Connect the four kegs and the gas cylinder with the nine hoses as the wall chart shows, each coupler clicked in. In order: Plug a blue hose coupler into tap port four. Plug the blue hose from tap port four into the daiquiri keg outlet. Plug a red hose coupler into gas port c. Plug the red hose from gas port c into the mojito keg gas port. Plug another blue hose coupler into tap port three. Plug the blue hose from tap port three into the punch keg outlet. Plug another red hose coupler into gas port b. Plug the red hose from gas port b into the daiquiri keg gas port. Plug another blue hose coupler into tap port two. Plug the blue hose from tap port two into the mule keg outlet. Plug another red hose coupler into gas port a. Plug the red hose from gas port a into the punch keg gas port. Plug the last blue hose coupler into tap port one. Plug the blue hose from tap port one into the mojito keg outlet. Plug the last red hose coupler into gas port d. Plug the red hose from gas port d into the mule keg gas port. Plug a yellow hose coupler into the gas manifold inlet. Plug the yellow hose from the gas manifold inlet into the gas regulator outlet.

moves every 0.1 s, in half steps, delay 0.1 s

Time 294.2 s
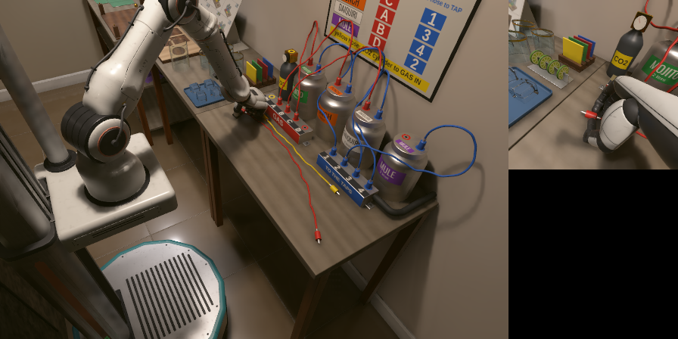C546 R495715542478594525574500568004t525548654i526584656m509562605r486557594l470555584e454570455

R499482498t501507497i502492496m500500496r500501497l500500498
R500474497t501511494i502489493m500499495r500500496l501500496
R500464497t501506497i501494497r500500496l501501496
R499462498t501507498i501493498m500500495r500500496l501501496
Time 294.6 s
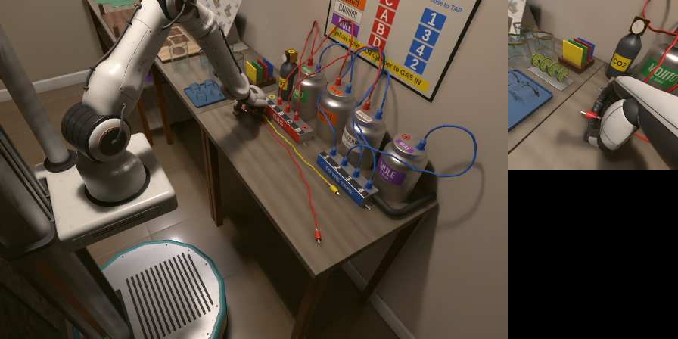C546 R495711542478594525574499567001t525549653i526581655m509561601r486557591l470556582e453566453

R500472500t501508498i501493497m500500495r500500496l501501496
Rt501507498i501493497r500501496
Rm500500496r500501496l500501497
Rm500500496r500501496l500501497
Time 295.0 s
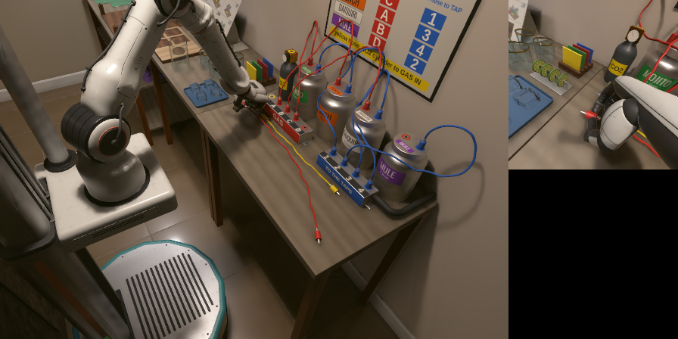C546 R495707542478594525574500567001t525549654i526582656m509561596r486558586l470557577e452565452

Rm500500496r499501496l500501497
Rm500501496r499501496l500501497
hold
R497498497m500502498r500502498l500501498
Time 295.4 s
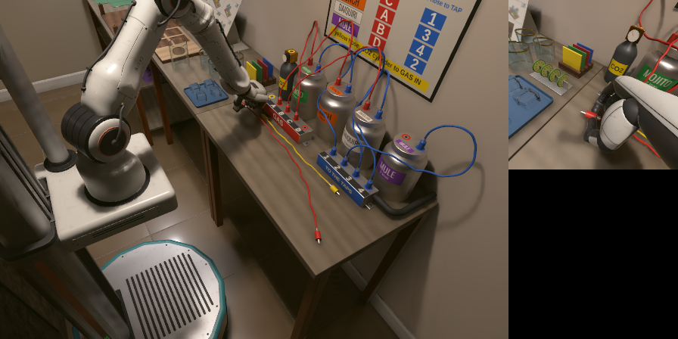C546 R495707542478594525574499567002t525549654i526582656m509562591r486559581l469558573e452565452

hold
hold
R499496498
hold
R492486493502494496500
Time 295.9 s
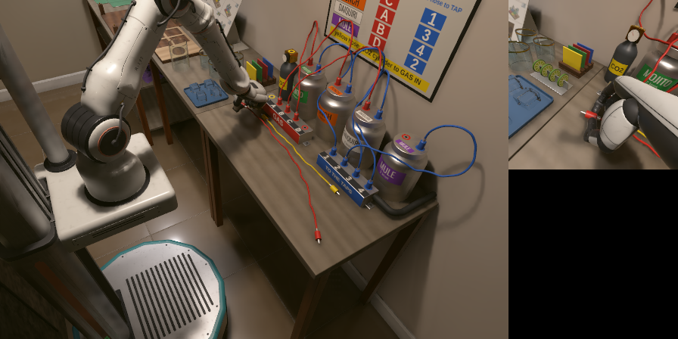C546 R494707542478594525574499567002t525549654i526582656m509564589r486560580l469559572e452564452

R476464483502484490500
R472438466503474482500
R479416445507464471500t501508497i501492496r499501499
R499410429510458464500t502510496i502491495
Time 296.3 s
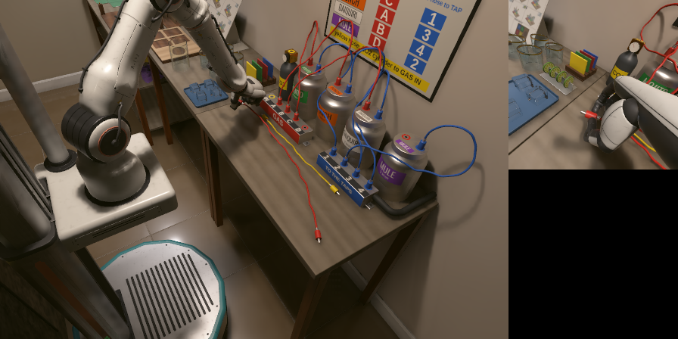C546 R491698537485596525563490577002t525549654i526582656m509564589r486560580l469559572e446555443

R523418423509458460500t501512495i502489494
R541426421508458453500t502513494i503487493r500501500
R554434421508460450500t502515493i503486492
R561440420506462447500t502516493i503484492
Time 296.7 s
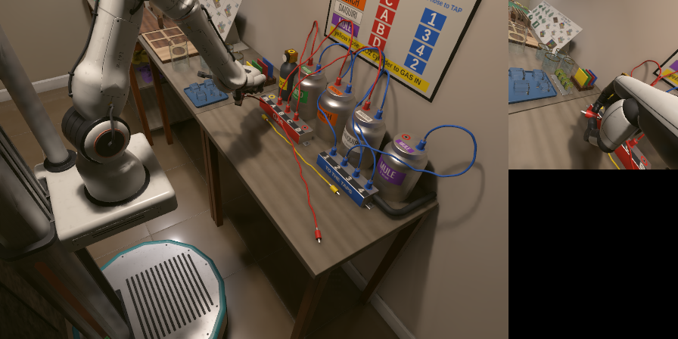C546 R498680521510595530529468590002t525550654i526581656m509564589r486561579l469559572e443546427

R567448423505464445500
R574450423505464442500
R578454425504464441500
R581460432502468439500
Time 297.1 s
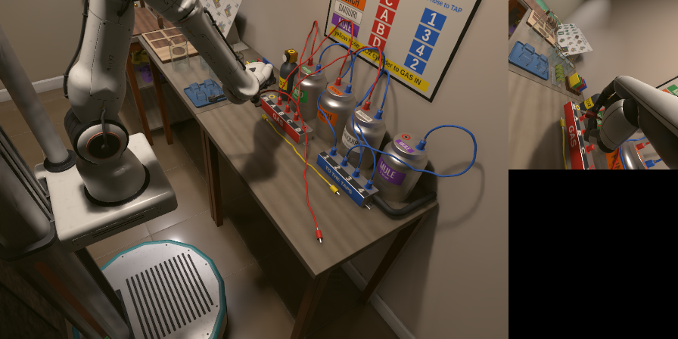C546 R514668506539582541489460591001t525550654i526581656m509564589r486561579l469559572e444544417

R592470442501470438500
R600490458501468440500
R609512482502466442500
R605534506503464446500
